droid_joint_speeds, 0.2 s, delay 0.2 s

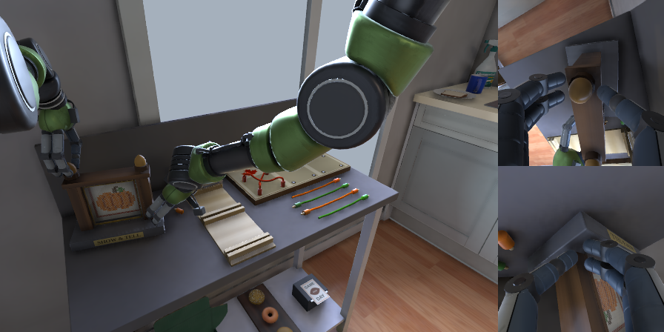R joints -26 14 50 -47 -35 -52, 585 15 47, 39 48 -79, -60 78 17, 6, tips 0 -12 145, 12 11 147, -12 11 146. L joints -3 29 61 14 -63 153, 666 176 197, -15 7 -99, 88 -45 -16, 35, tips 0 27 145, 12 -25 146, -12 -25 147. Torso joints 833. Base. Camera -40 125 518, 75 -46 -48, -52 -85 1

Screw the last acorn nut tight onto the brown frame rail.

[0.00, 0.00, 0.00, 0.00, 0.00, 0.00, 0.92, 0.000, 0.000, 0.000, 0.000, 0.000, 0.000, 0.000, 0.000, 0.000, 0.00, 0.00, 0.00, 0.00, 0.02, 0.01, 0.83, 0.000, 0.007, 0.001, 0.000, 0.011, 0.000, 0.000, 0.006, -0.001, 0.000, 0.000, 0.000, 0.00]
